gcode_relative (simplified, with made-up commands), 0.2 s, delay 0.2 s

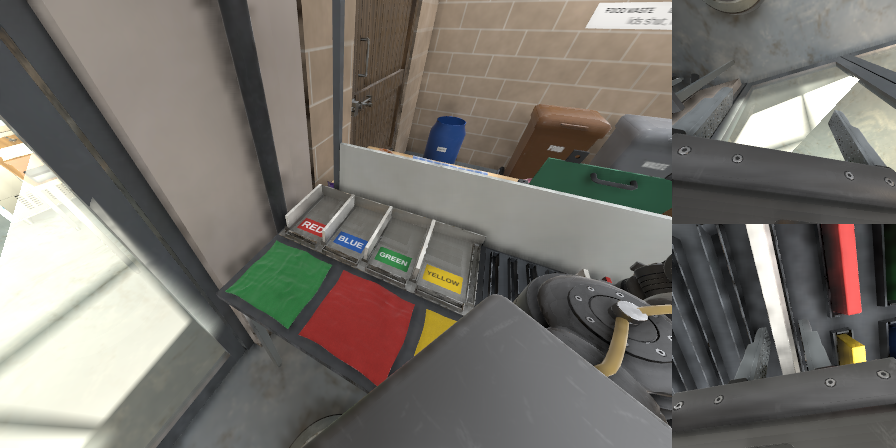R 6 -811 41, 14 -26 -96, -87 -49 0, 34. L 355 436 335, 0 0 -100, 0 100 0, 110. Base. Head -32 43. Camera 121 -44 646, 62 -38 -68, -52 -85 0

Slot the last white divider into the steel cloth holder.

T1 G91 G1 X-0.2 Y-0.4 Z-0.5 A0.0 B0.0 C0.0 S0.0
